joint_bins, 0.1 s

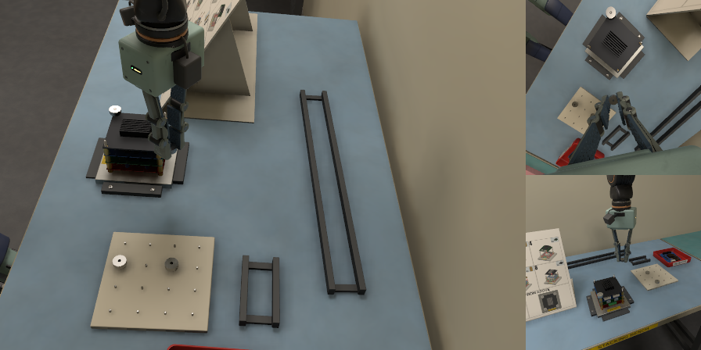R joints 1 15 9 97 -3 68 -136, 490 54 143, 0 0 -100, 58 82 0, 17. Torso joints 225. Base. Camera 585 -499 675, 6 68 -73, 100 1 9

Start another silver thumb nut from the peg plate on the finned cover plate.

128 125 135 132 126 127 100 17 128 128 128 128
